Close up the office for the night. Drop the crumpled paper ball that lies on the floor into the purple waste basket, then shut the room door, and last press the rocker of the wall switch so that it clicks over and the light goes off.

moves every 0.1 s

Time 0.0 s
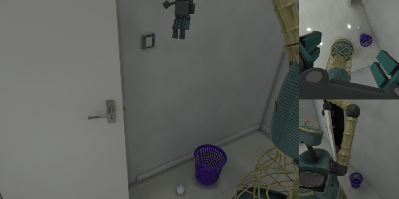C535 R539609524500600500527500596112e645550581

hold
R500510502
R499526505
R497540509
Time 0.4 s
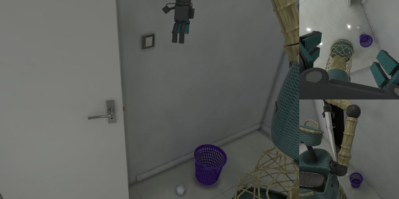C535 R539616526500600500527500596112e645551583

R497548511e492510514
R497553512e490512516
R497553512e490511513
R498552512e489511511
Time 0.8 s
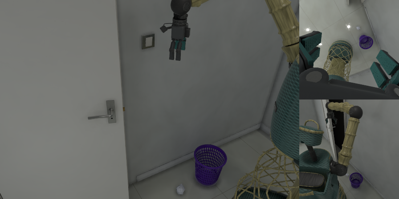C535 R537639531500600500527500596112e641555588

R498552511e488512510
R497553511e486513509
R497553512e485513508
R497553512e484514508
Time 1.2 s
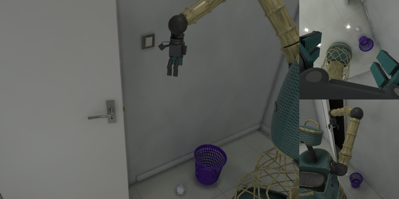C535 R536663536501600500527500596112e634561592

R498552511e484515507
R498552511e483517506
R497552512e482518505
R497553512e481518504
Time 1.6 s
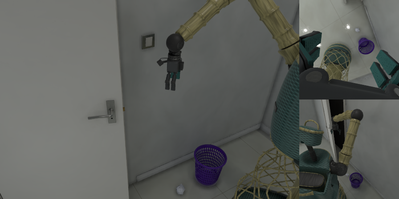C535 R535686542501600500527500596112e626569595

R497553512e480519504
R498553511e479521503
R498552511e480521502
R499552512e479522501
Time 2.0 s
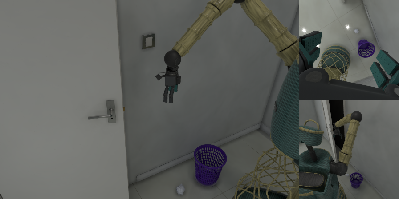C535 R534710547501600500527500596112e617578596

R499552512e479523501
R500553512e479525501
R501553511e480526500
R501552511e480527499
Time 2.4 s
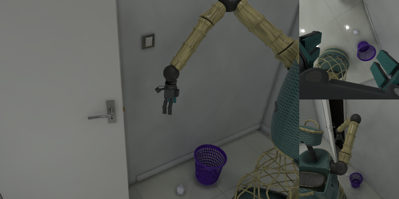C535 R534734552501600500527500596112e608589597

R502552511e480528499
R503553511e480529498
R504553511e481529497
R505552510e481531497
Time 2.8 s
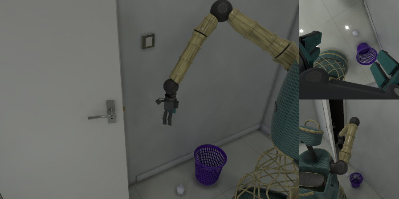C535 R535758557501600500527500596112e599603596

R506552510e482532497
R506552510e483533496
R507553511e483534494
R508552510e484535494
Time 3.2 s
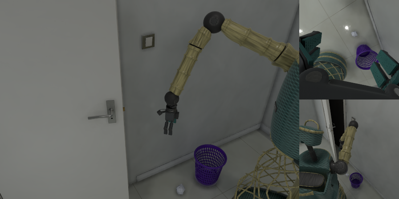C535 R538781562501600500527500596112e591618595

R510552510e485536494
R510551509e487535494
R511551509e488538495
R512552510
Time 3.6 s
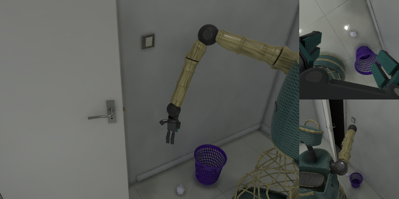C535 R542804566501600500527500596112e585635594

R512552510
R513551509
R514550508e493540492
R515551509
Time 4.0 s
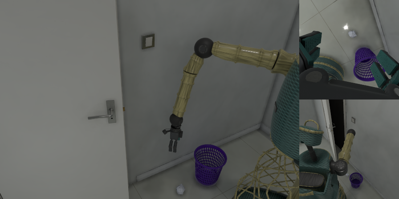C535 R548827570501600500527500596112e582653591

R516551509
R516550509e497543490
R517550508e500543492
R518550508e502546493
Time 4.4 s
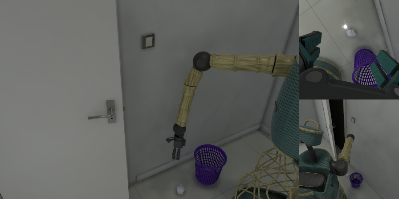C535 R556850574501600500527500596112e581673589

R519550508e503545490
R520550508e505546490
R520549507e508546493
R519545507e510543495
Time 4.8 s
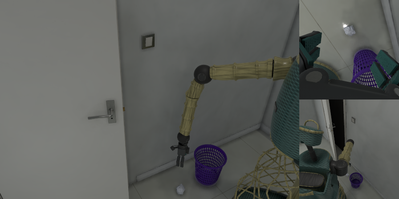C535 R564872577501600499527500596112e585694588

R517539506e510537495
R511525504501499500500e507524495
R505510501e502510496
Re499500497
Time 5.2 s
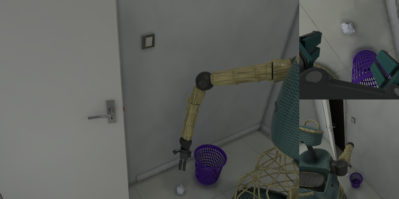C535 R568881579501600500527500596112e588705587

R501500500
hold
R501501500
R500505500e499505499
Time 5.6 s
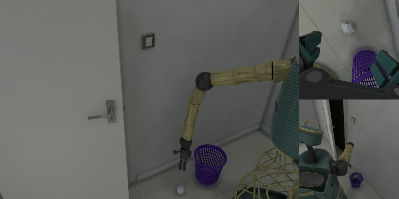C535 R568882579501600500527500596112e588705587

R500511500e499511499
R500516500e499516500
R500519500e500519500
R500524500e502525501
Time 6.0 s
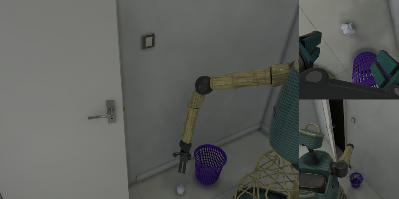C535 R568890579501600500527500596112e588712587

R500527500e503528502
R500526500e502526501
R499521500e499521499
R499520499e499521499
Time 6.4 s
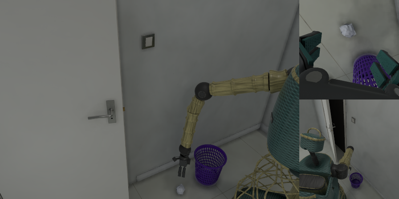C535 R568901579501600500527500596112e589724587

R500521500e500522499
R500520500e500520500
R499519500e500520500
R500519500e500519500
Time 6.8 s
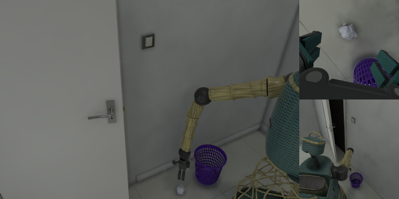C535 R568910579501600500527500596112e589733587

R500518500e499518499
R500518500e499518499
R500519500e500519500
R500519500e500519500
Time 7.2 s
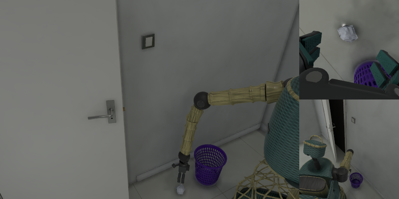C535 R568918579501600500527500596112e589741587

R500520500e500520500
R500520500e500521500
R500520500e500520500
R500519500e499519499
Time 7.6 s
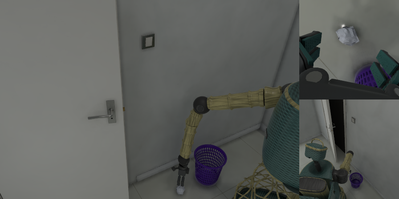C535 R568927579501600500527500596112e589750587

R500516500e498516499
R500512500e496511498
R500506500e497506499
Re500503500
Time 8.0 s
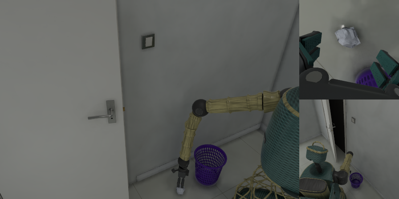C535 R568932579501600500526500596112e588755587

hold
hold
hold
hold
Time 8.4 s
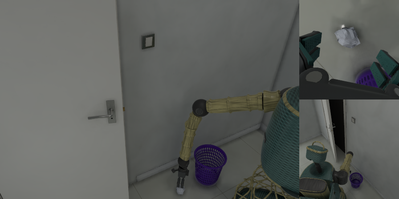C535 R568932579501600500527500596112e588755587

R500502500500504500500
R500505500500508500500
R501508499500512500500
R500509499500515501500
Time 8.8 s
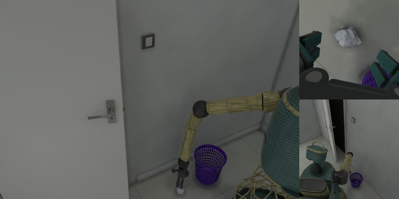C535 R568934578501600500540500592112e589758586

R499510500500517501500
R500510500500518500500
R501511500500519500500
R499510500500518500500
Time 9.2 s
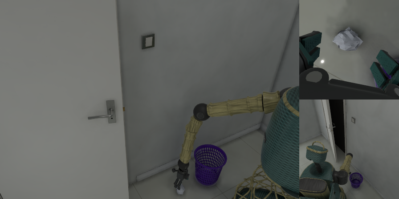C535 R568939579500600500564500577112e590762585

R500510499500517500500e504511498
R500510500501517500500e504511497
R500511500501517500500e504512496
R499513500500516501500
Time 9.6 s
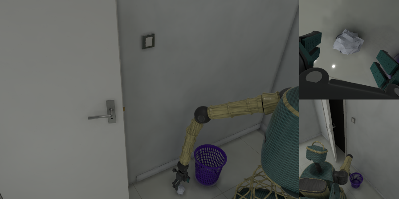C535 R568944578501600500582499558112e592767584

R501521499500509501500
R500528500
R501529500500500500500
R501525501500500500460
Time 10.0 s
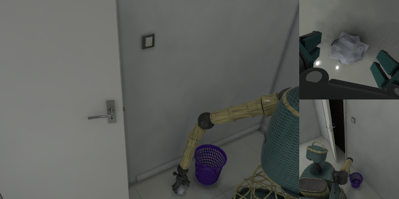C535 R568955578501600500585499553112e600780584

R500515500500500501460
R500506500500500501460
R499501500500500500460
R500500500500500500469
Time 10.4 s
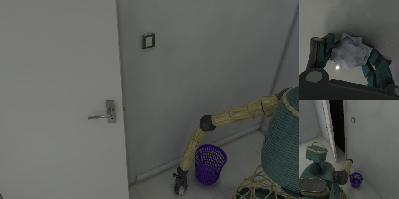C535 R568958578501600500585499553068e603785584

hold
hold
hold
hold
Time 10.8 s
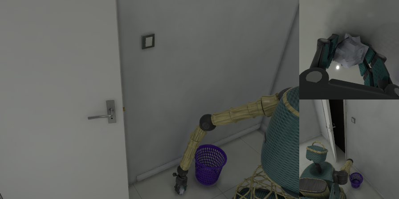C535 R568957578500600500585500553054e603784584

hold
hold
hold
R501488499
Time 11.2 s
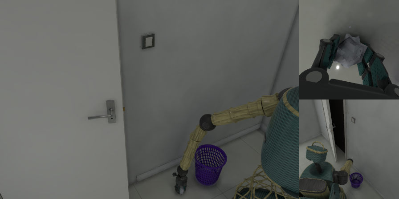C535 R568957578500600499585500553050e603784585

R500471499501500500494
R498455500
R500448499
R500446500
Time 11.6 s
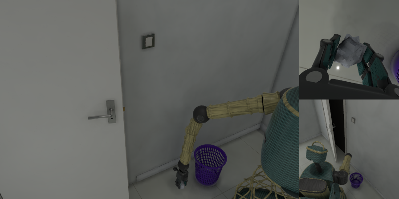C535 R568937578499600500585500553049e589764581

R500446500
R500446500
R500445500
R500446499
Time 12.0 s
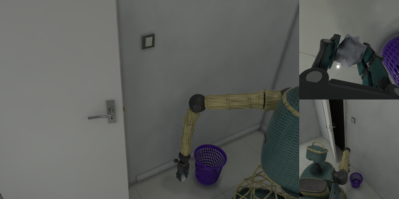C535 R568914578500600501585500553049e580739576

R500447499
R502447501
R505446502
R512449506
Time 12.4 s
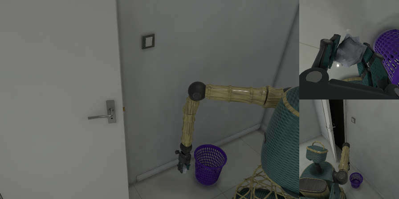C535 R570891579500600501585500553049e576715575

R520454510e502453505
R531463516e502463502
R539472521e502474501
R543484523e502489503
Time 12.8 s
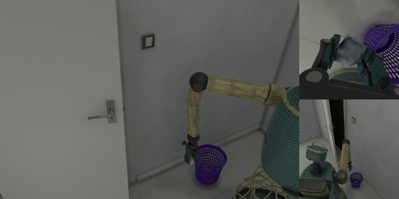C535 R584876587500600501585500553049e577699575

R546494524e501501503
R547499525e500510502
R546502525e500515504
R546506525500500500500e500519506
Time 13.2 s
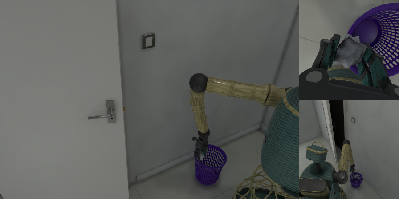C535 R604876598500600500585500553049e577702576

R545510525e501524509
R544518523
R539524521e504539512
R531525517e504538508
